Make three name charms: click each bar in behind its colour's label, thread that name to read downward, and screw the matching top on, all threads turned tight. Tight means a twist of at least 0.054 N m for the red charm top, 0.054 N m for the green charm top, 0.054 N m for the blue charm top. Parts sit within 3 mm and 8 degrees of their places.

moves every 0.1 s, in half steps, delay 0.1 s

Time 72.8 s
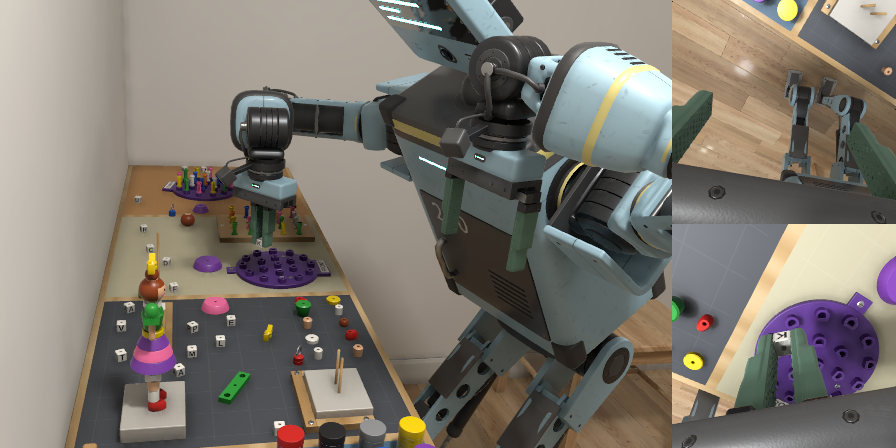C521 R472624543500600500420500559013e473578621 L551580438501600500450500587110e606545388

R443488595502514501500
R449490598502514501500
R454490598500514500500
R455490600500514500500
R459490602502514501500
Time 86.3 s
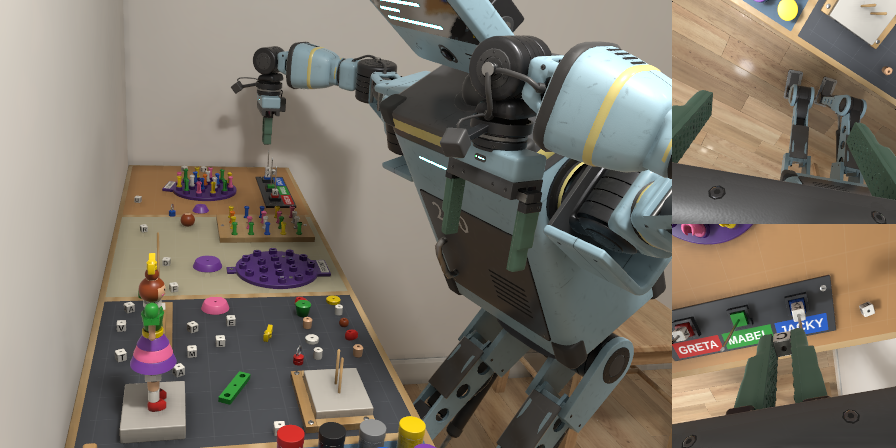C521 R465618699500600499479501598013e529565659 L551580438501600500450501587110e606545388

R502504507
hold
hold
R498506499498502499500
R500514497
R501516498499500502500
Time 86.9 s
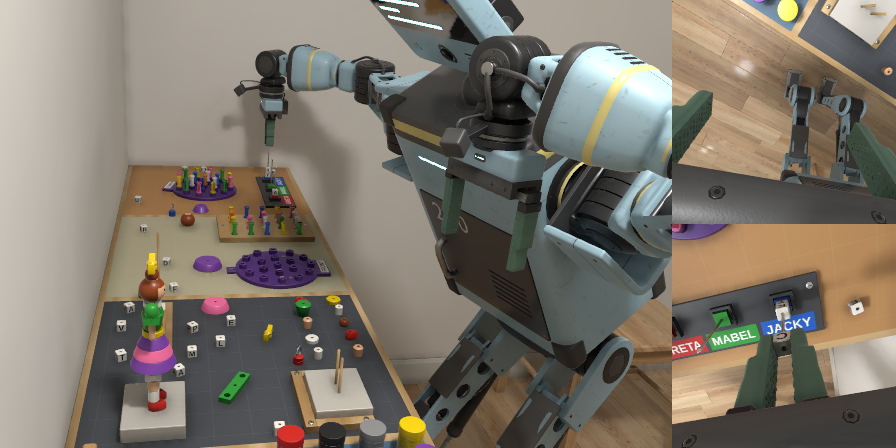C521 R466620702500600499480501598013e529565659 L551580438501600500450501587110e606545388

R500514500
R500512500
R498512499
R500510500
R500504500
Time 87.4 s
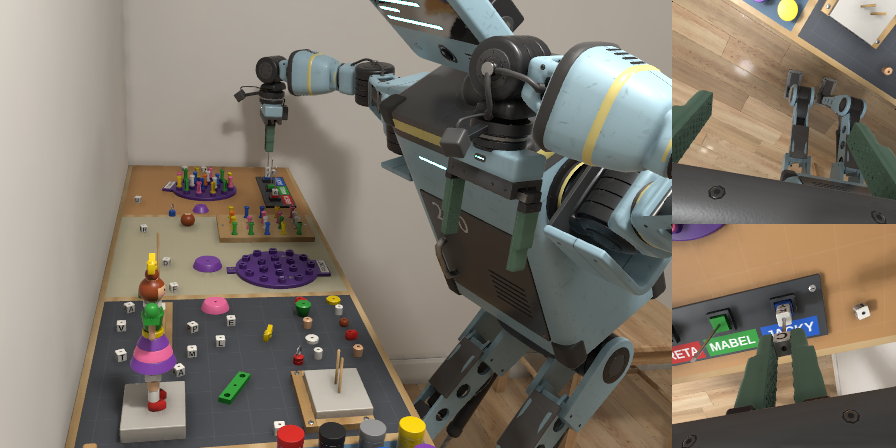C521 R466624701500600499480501598013e529566659 L551580438501600500450501587110e606545388

hold
hold
R500520500
R500542500
R498546499
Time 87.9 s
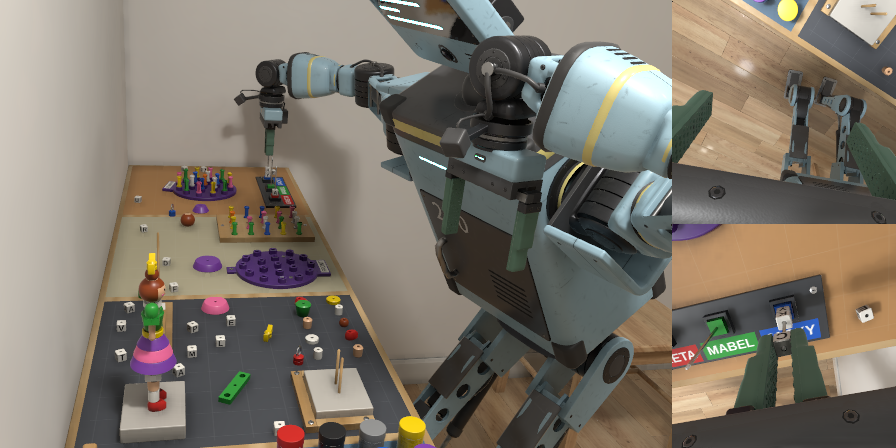C521 R466629701500600499480501598013e529568659 L551580438501600500450501587110e606545388

R498536499
R500522500
R500508500500500500515
hold
hold
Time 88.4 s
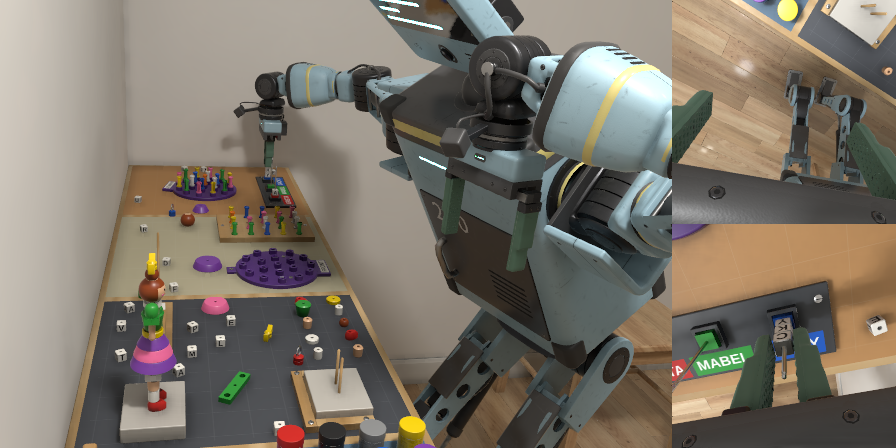C521 R466634701500600499480501598024e529569659 L551580438501600500450501587110e606545388

R500500500
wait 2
R500464500
R501430496
R499424469500498500500
R498440438499496502500e535484504
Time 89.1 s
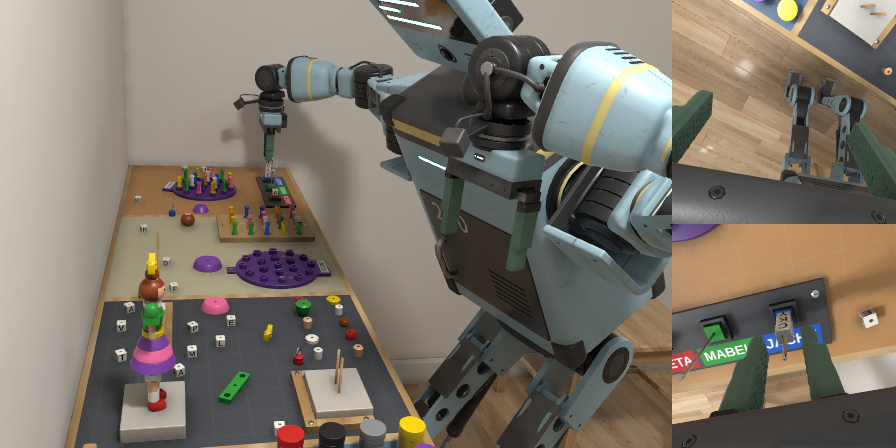C521 R466627701500600499480501598028e529567659 L551580438501600500450501587110e606545388

R496462414499496502500e546490503
R497478399499494502500e540496504
R496488391499494502500e534494501
R495492389498494503500e526492500
R495494389498494503500e516494499
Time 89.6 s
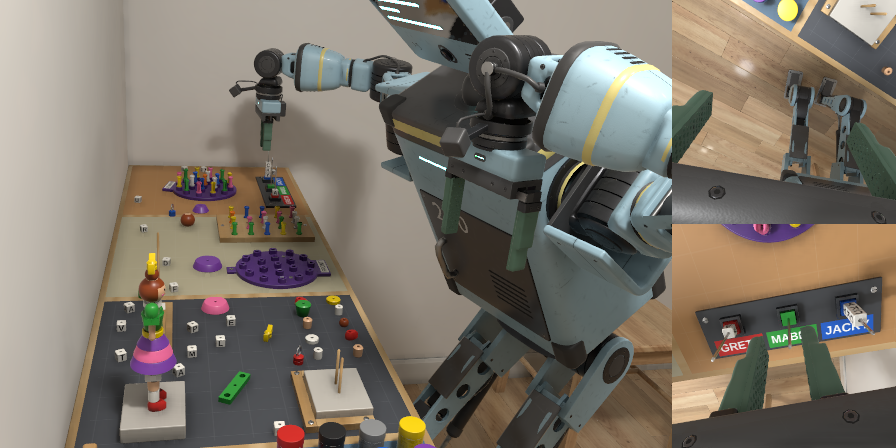C521 R464617678498600499476500597028e540563660 L551580438501600500450501587110e606545388

R496494391498494503500e507500501
R495496389498494503500e497502500
R496498391498494503500e490502500
R495498389498492503500e483502499
R495498389e473504499
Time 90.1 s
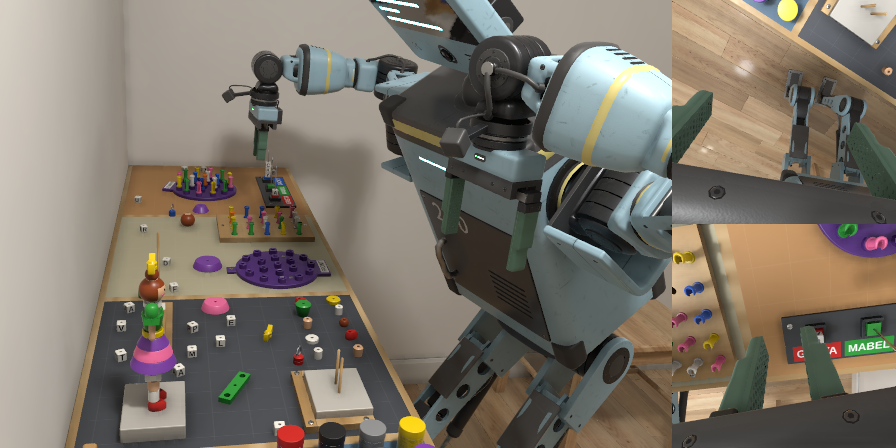C521 R463615645495600499470500595028e540563660 L551580438501600500450501587110e606545388

R495500389497494500500e463508499
R495498389498492503500
R495500392498494503500
R498500392499494502500
R496500391499494502500
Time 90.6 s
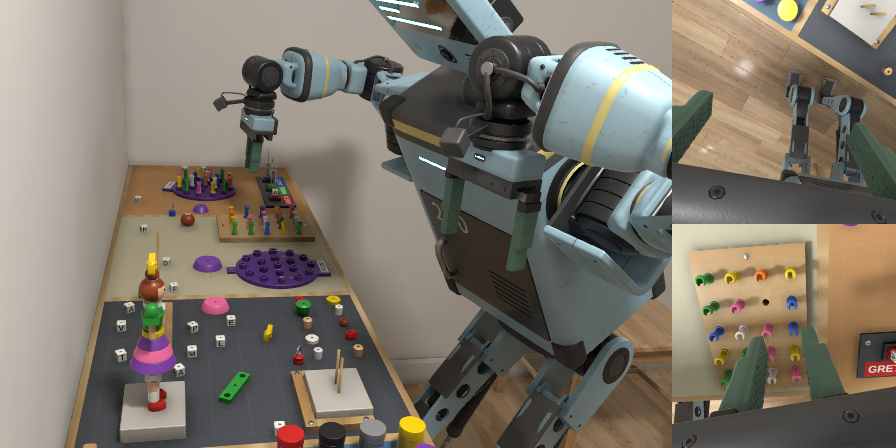C521 R461615616493600497464500593028e528564658 L551580438501600500450501587110e606545388

R495502389498494503500
R495502392496494502500
R495502392496492502500
R496502391499492502500
R496504391499494502500
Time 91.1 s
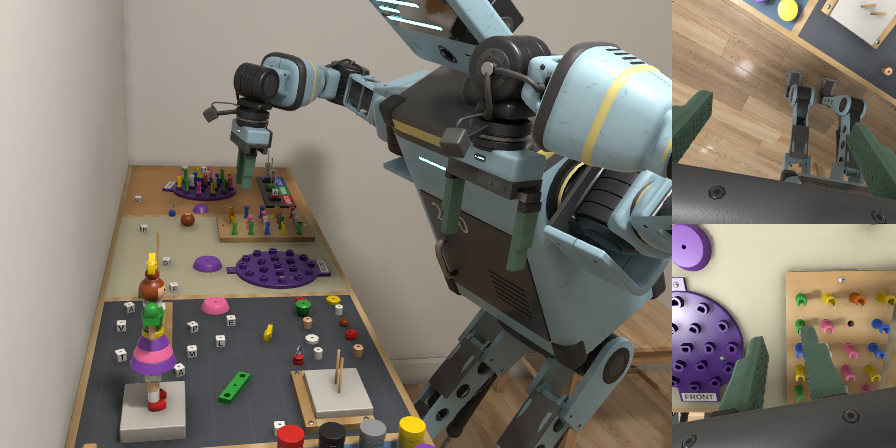C521 R460615586491599496458500591028e504569650 L551580438501600500450501587110e606545388

R496504391498494503500
R495504392498494503500
R496506391499494502500e410524420
R496506391499494502500e416518409
R494506391498494503500e425518404
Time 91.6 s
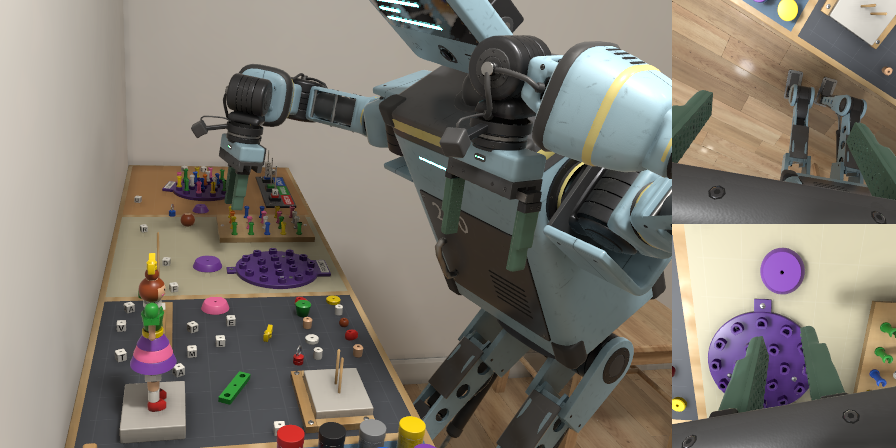C521 R459616559490599495454500589028e484575635 L551580438501600500450501587110e606545388

R496508391498494503500e433520400
R496506391498494503500e443516400
R495508392498492503500e453514398
R495510392498494503500e462512399
R497512394498494503500
